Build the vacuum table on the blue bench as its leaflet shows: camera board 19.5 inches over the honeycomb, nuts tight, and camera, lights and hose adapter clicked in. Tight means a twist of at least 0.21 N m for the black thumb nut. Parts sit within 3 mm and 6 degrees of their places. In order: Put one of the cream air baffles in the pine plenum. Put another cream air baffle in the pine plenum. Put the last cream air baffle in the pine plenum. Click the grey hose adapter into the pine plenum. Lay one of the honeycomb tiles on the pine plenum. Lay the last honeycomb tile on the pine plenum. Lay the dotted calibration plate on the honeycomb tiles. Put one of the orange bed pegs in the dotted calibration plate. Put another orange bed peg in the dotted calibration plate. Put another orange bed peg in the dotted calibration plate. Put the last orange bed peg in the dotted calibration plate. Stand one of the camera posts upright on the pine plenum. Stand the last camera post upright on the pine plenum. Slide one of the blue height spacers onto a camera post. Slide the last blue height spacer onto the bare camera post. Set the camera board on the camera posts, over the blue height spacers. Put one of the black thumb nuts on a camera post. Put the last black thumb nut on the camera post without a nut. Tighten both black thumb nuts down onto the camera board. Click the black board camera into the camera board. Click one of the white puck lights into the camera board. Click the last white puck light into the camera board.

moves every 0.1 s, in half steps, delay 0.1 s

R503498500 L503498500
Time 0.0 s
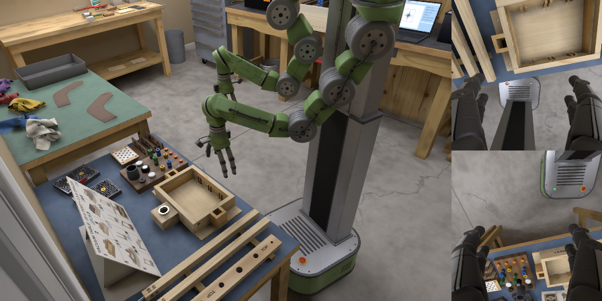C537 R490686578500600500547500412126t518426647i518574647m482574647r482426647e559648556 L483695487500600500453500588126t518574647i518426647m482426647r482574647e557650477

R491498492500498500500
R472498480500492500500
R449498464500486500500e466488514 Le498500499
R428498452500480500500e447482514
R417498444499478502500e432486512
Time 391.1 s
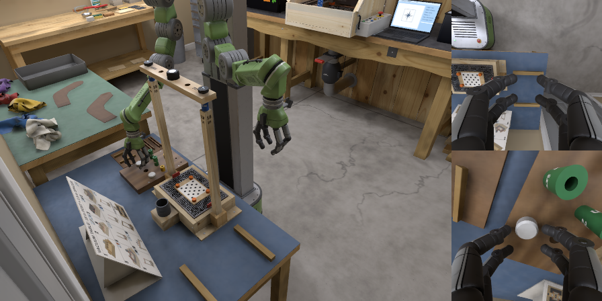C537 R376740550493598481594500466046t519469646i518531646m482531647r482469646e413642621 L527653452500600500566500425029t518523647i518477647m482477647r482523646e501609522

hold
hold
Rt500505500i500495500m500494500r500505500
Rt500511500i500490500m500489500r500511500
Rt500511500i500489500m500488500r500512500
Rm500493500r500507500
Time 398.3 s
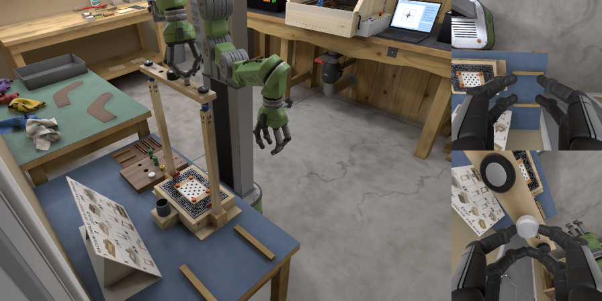C537 R464595472506598480597499525028t520479646i518524646m482505641r482495641e442558557 L527653452500600500566500425029t518523647i518477647m482477647r482523646e501609523

R501508506i497454473
R501506506i497454473
Ri497453473
Ri497453473
Ri497454473
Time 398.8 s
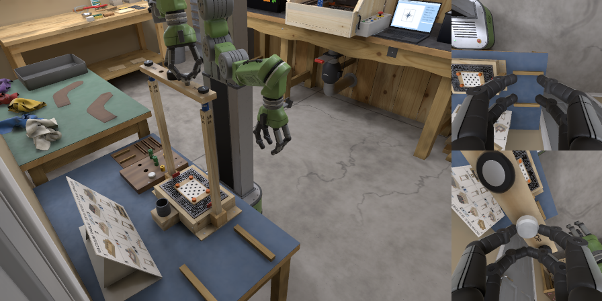C537 R464597472506598480597499525028t520479646i518524646m482505641r482495641e442559557 L527653452500600500566500425029t518523647i518477647m482477647r482523646e501609523

Ri498454473
R499502507i498454473
R501512506i498453473
R499520504498500499500i498454473
R499524504i498454473
R500526503i498454473
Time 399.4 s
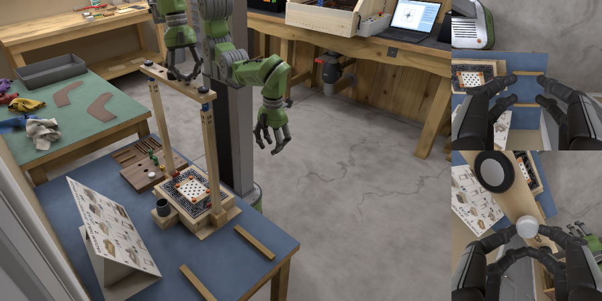C537 R464599472506598479597499525028t520479646i518524646m482505641r482495641e441561557 L527653452500600500566500425029t518523647i518477647m482477647r482523646e501609523

R500524503i498454473
R500526503t499531485i498453473m500474483r500526483
Ri498453473
Ri498453472m500474482
Ri498453472
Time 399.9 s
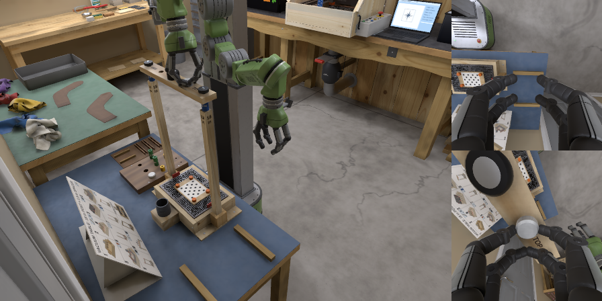C537 R464602472507598479597499525028t519479646i518523646m482505641r482495641e441563557 L527653452500600500566500425029t518523647i518477647m482477647r482523646e501609522

Ri498453472
Ri498453472
Ri498453472
R500508503i498453472
R501500506i498453472
R499494507i498453472
Ri498453472
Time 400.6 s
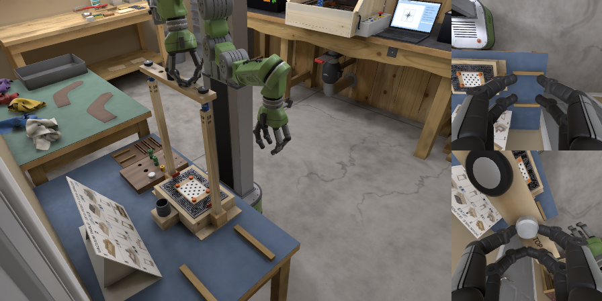C537 R464602472506598480597499525028t519479646i518523646m482505641r482495641e441563557 L527653452500600500566500425029t518523647i518477647m482477647r482523646e501609522

R501494506i498453472
Ri498453472
Ri498454472
Rt500519493i499471488m500485492r500515492
Rt500502500i500497500m500498500r500502500
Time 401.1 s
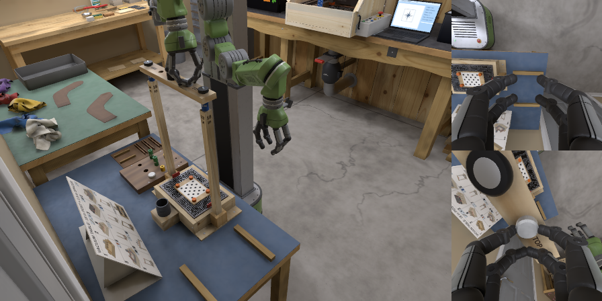C537 R464601472506598480597499525028t519479646i518523646m482505641r482495641e441563557 L527653452500600500566500425029t518523647i518477647m482477647r482523646e501609523

Rt500499500i500501500m500501500r500499500
Rt500499500i500501500m500501500r500499500
Rt500499499i500501499m500501499r500499499
Rt500498499i500502499m500502499r500498499
Rt500492499i500508499m500514502r500486502
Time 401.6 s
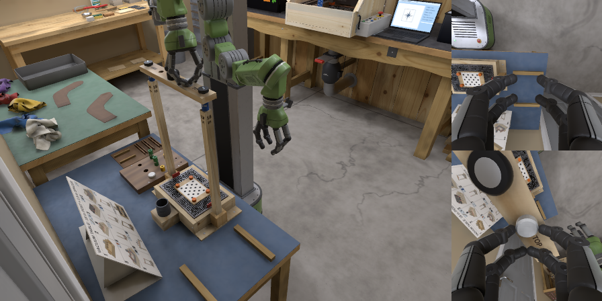C537 R464601472507598479597499525034t519476646i518526646m482507642r482492641e441563557 L527653452500600500566500425029t518523647i518477647m482477647r482523646e501609523

Rt500491500i500509500m500519504r500481504
Rt499494501i500506501m500519505r500481505
Rt499499501i500501501m500513503r500487503
Ri500497501m500507502
Ri500497500m500504501
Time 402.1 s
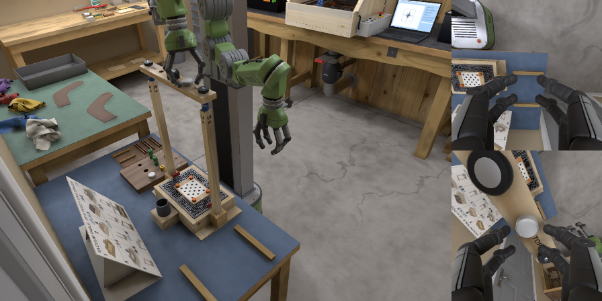C537 R464601472507598480597499525049t518468647i518533647m482528646r482472646e441563557 L527653452500600500566500425029t518523647i518477647m482477647r482523646e501609523

Rr500498501
hold
hold
R498472506
R492450504500502500500
R462452500500508500500e483468492
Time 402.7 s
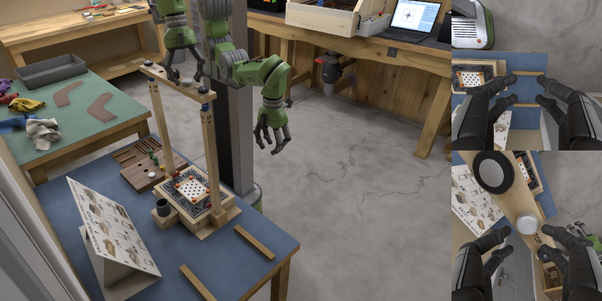C537 R463597472507598479597499525046t518469647i518531647m482530647r482469647e441561557 L527653452500600500566500425029t518523647i518477647m482477647r482523646e501609523

R423468497500514500500e465486490
R392482490500518500500e451492491
R375494489500520500500e442494492
R368500492500522500500
R370500496499522502500
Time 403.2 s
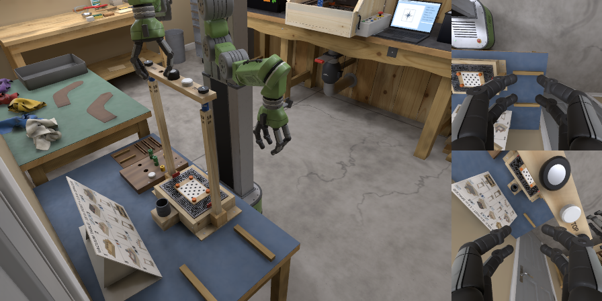C537 R438591469504598479600498509046t518469647i518531647m482530647r482469647e431556555 L527653452500600500566500424029t518523647i518477647m482477647r482523646e501609523

R374496504499522502500
R374498509500524500500
R373498514500524500500
R374498519499522502500
R372500525499522502500
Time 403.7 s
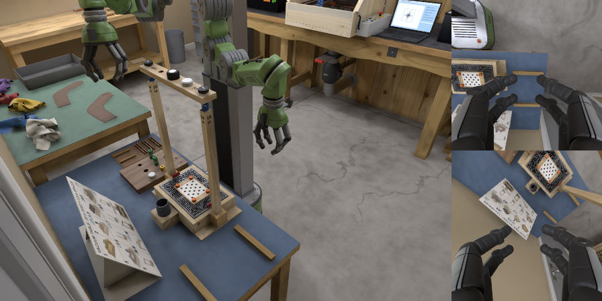C537 R402591469499598479599498488046t518469647i518531647m482530647r482469647e413556555 L527653452500600500566500425029t518523647i518477647m482477647r482523646e501609523

R374500529500522500500
R376500533500522500500
R381504540500522503500e444510512
R404534549500520503500
R438568555499516502500
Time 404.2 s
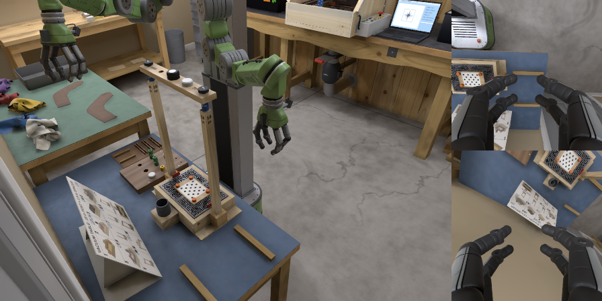C537 R368593477494598479595499467046t518469647i518531647m482530647r482469647e397557559 L527653452500600500566500424029t518523647i518477647m482477647r482523646e501609522

R482596555
R520610549
R536616547
R539618547502498501500
R538620548
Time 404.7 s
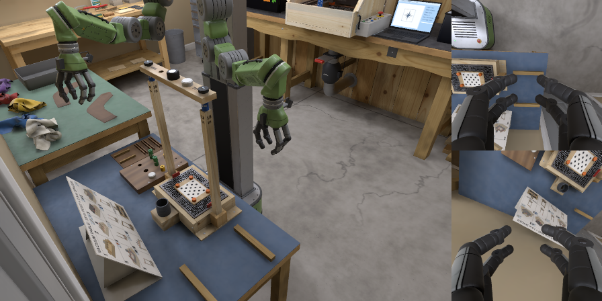C537 R367621490492597479593499463046t518469647i518531647m482530647r482469647e397585570 L527653452500600500566500425029t518523647i518477647m482477647r482523646e501609522

R536618547500498500500
R535618546
R535618546500498500500
R535618546
R535616546
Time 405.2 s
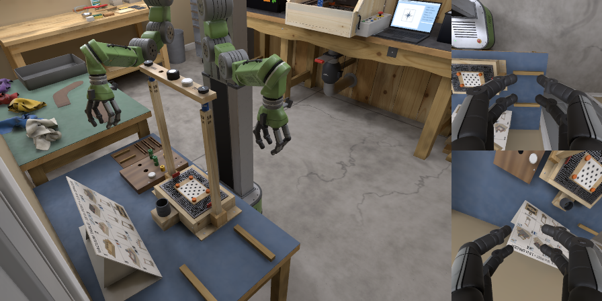C537 R377654502492597478593500464046t518469647i518531647m482530647r482469647e405612585 L527653452500600500566500425029t518523647i518477647m482477647r482523646e501609522

R535616546500498500500
R535616546
R535616546
R534616548497498500500
R534616548
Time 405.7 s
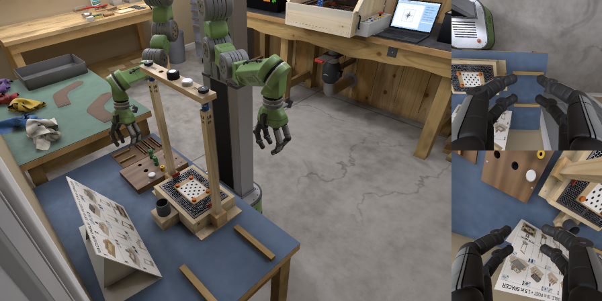C537 R386683513492597479594500465046t518469647i518531647m482530647r482469647e412628600 L527653452500600500566500425029t518523647i518477647m482477647r482523646e501609522

R535616546
R533614542
R530612539499498502500
R520602529
R512588517
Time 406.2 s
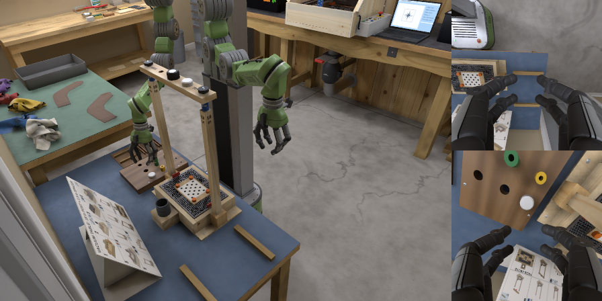C537 R395718525492597478594500467046t518469647i518531647m482530647r482469647e416638612 L527653452500600500566500425029t518523647i518477647m482477647r482523646e501609522

R505564507
R502544504
R500522503
hold
hold
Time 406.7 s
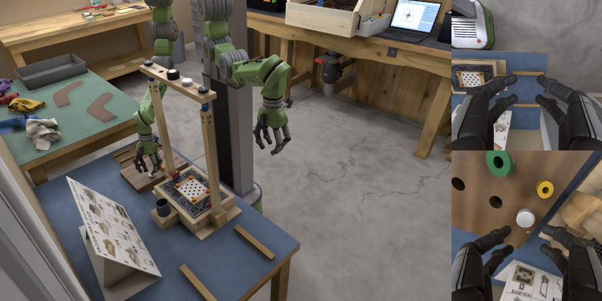C537 R396731526492597477594500467046t518469647i518531647m482530647r482469647e416641610 L527653452500600500566500425029t518523647i518477647m482477647r482523646e501609522

Re500510503 Le501498498
hold
hold
R500498500
hold
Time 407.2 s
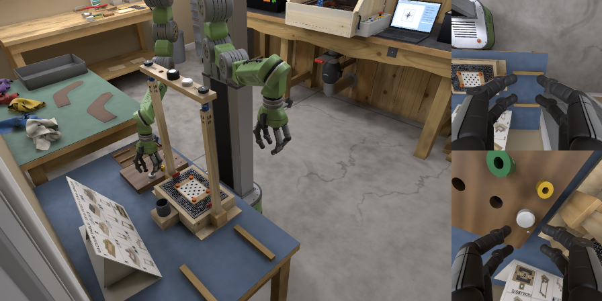C537 R396731526492597477594500467046t518469647i518531647m482530647r482469647e416642611 L527653452500600500566500425029t518523647i518477647m482477647r482523646e501609522

R499508502
R497528500
R497538500
R497534500
R499524502
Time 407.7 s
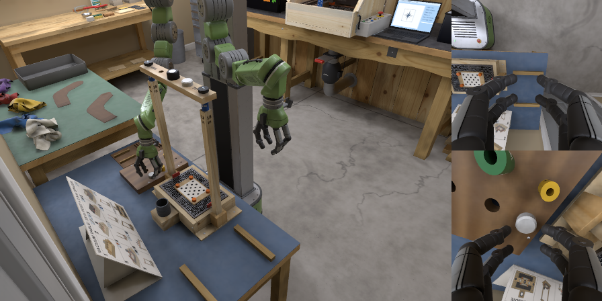C537 R396737526492597478594500467046t518469647i518531647m482530647r482469647e416642608 L527653452500600500566500425029t518523647i518477647m482477647r482523646e501609522

hold
hold
hold
R500498503
hold
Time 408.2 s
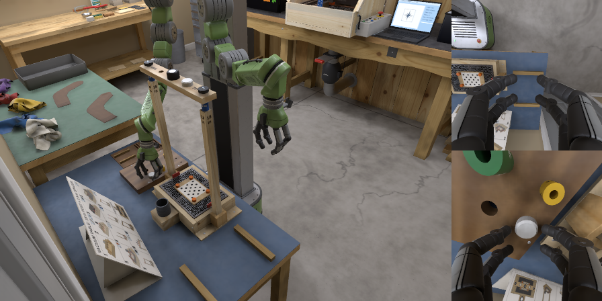C537 R396740526492597477594500467046t518469647i518531647m482530647r482469647e415642607 L527653452500600500566500425029t518523647i518477647m482477647r482523646e501609522

hold
R500500497
hold
hold
hold
hold
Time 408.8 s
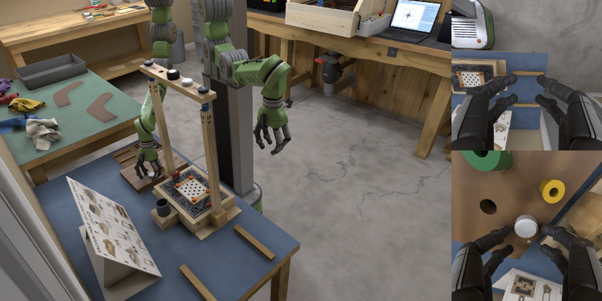C537 R396740525492597477594500467046t518469647i518531647m482530647r482469647e415642606 L527653452500600500566500425029t518523647i518477647m482477647r482523646e501609522

Rt500504500i500496500m500496500r500504500
Rt500510500i500490500m500490500r500510500
Rt500513500i500488500m500487500r500513500
Rt500504499i500497499m500497499r500503499
Rt500515494i500478492m500479492r500521492
Rt500529485i500458477m500463478r500538478
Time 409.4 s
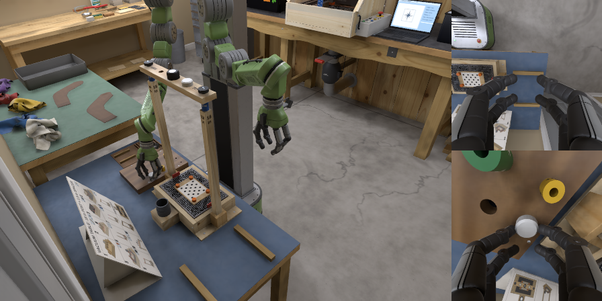C537 R396740525492597477594500467033t518476647i518525647m482521646r482479646e415642606 L527653452500600500566500425029t518523647i518477647m482477647r482523646e501609522

Rt500539477i500447463m500452465r500548465
Rm500467474r500534474
R502492501t501540477i500446462m500466475r500533475
R500472503t501536480i500449467m500470480r500530480
R500450503t501530486i500455476m500477487r500523487
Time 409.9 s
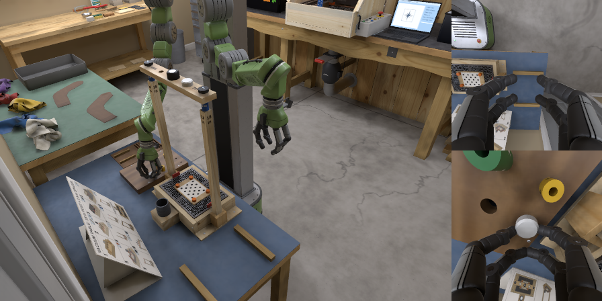C537 R396739525492597477594500467028t518479645i518523646m482504639r482495639e415642606 L527653452500600500566500425029t518523647i518477647m482477647r482523646e501609522

R500428503t500528488i500459479m500480489r500520489
R497412497t500531485i500454474m500475484r500525484
R487394487t500535482i500451469m500471480r500529480
R478382477500502500500t500537479i500448465m500468476r500532476
R471376472t500536480i500449467m500470478r500531478
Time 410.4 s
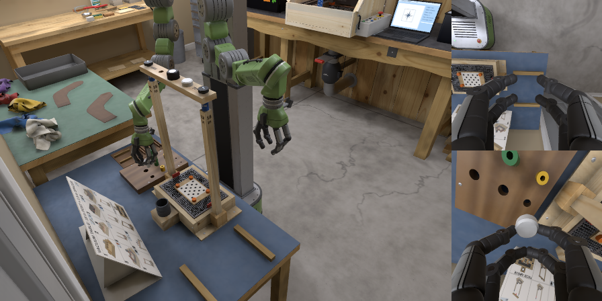C537 R394715523492597477594500467028t519479646i518523646m482504640r482495640e416640612 L527653452500600500566500425029t518523647i518477647m482477647r482523646e501609522

R469376468501502498500i500450468m500471479r500530479
R469378468t500535481r500529479
R468376469i500451469m500472480r500529480
R468376469502502501500
R468376469t500534482i500451470
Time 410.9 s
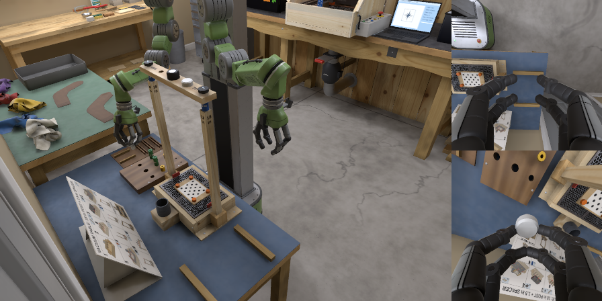C537 R386682515492597477594500465028t519479646i518523646m482504640r482495640e413631604 L527653452500600500566500425029t518523647i518477647m482477647r482523646e501609522

R471376469501502498500
R471376469
R468376469500502500500
R468376469t500531485i501455475m500476485r500524485
R470376471t500525490i501463482m500484491r500517491
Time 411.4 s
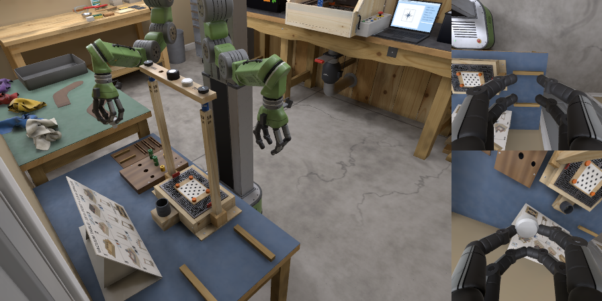C537 R378652506491597477593500464028t519479646i518523646m482504640r482495640e407615591 L527653452500600500566500425029t518523647i518477647m482477647r482523646e501609522

R471378472t500518494i501471489m500492497r500509497
R470376471500502500500t500516495i501474491m500494498r500506498
R470376471i501475491
R471376472500502500500i501476491m500494497r500506497
R479380472t500517494i501477491m500495497e478412451 Le500498497
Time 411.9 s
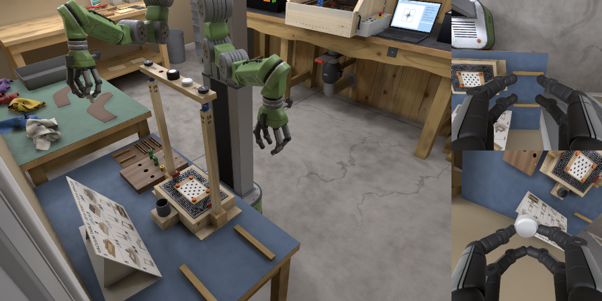C537 R369615496491597478593500463029t519477647i518523646m482506642r482494642e400590577 L527653452500600500566500425029t518523647i518477647m482477647r482523646e501609522

R500382474499496502500t500516494i501478492r500505497
R533400481499490502500i501478493m500496498r500504498
R582438491497484500500i501478492
R618474503497478500500i501478492
R629494511500476500500t500518493i501475490m500493496r500507496
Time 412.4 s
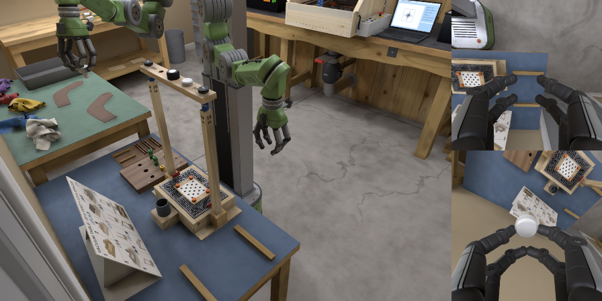C537 R379591490493597477596500471030t519478647i518523646m482506642r482494642e401569569 L527653452500600500566500425029t518523647i518477647m482477647r482523646e501609522

R630498514500476500500t500521492i501470487m500489494r500512494
R627502520500474500500t500524490i501466485m500485492r500515492
R625502526501474498500t500527488i501462481m500481489r500519489
R623500532501474498500t500530486i501459478m500478487r500522487
R619500537501476498500t500531485i501457476m500477485r500523485
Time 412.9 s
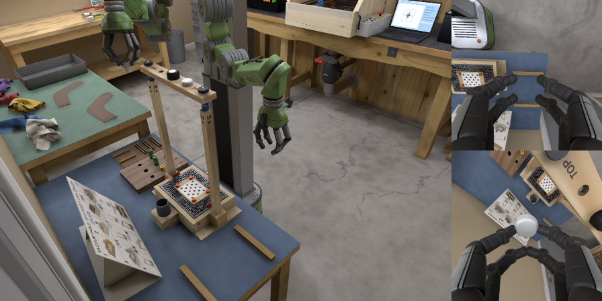C537 R414591495498597475600500494029t519478646i518523646m482505641r482495641e417572575 L527653452500600500566500425029t518523647i518477647m482477647r482523646e501609522

R608500535501478498500t500530485i501458477m500478486
R586504530501482498500t500529486i501459478r500522487
R555512521501488498500i501459478m500479487
R530516511501494498500t500528487i502459479r500521488
R511512506t500522491i502467485m500487493r500513493
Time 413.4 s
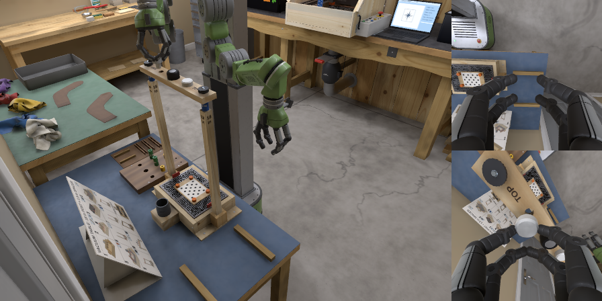C537 R437593502502597475599500510028t519479646i518523646m482505641r482495641e427573582 L527653452500600500566500425029t518523647i518477647m482477647r482523646e501609522

Rt500515495i502476491m500496498r500504498
Rt500513495i502479492m500498499r500502499
Rt500514495i502479492r500503499
Ri502479493
Rt500516494i502478492m500495498r500505498
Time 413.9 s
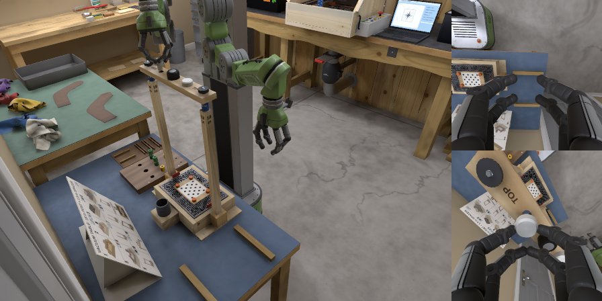C537 R437594502503597476599500511029t519477647i518523646m482506641r482493642e428574582 L527653452500600500566500425029t518523647i518477647m482477647r482523646e501609522

R501498506i502478492
R501498506i502478492
Ri502478492
Ri502478492
Ri502478492
Ri503478492
R501500506i503478492
R498504506i503478492
R499506504i503478492
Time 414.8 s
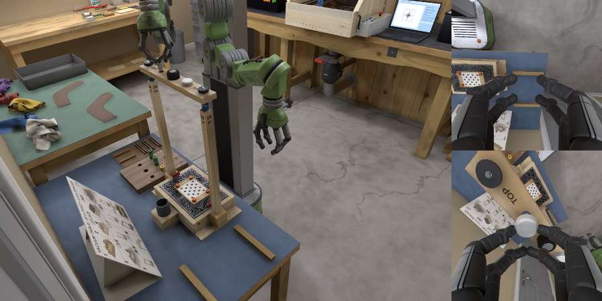C537 R438594502503597476599500511029t519478647i518523646m482506641r482494642e428574582 L527653452500600500566500425029t518523647i518477647m482477647r482523646e501609522

R499504504i503478492
R501504506i503478492
R500506503i503478492
R500508503i503478492
R501508506i503478492
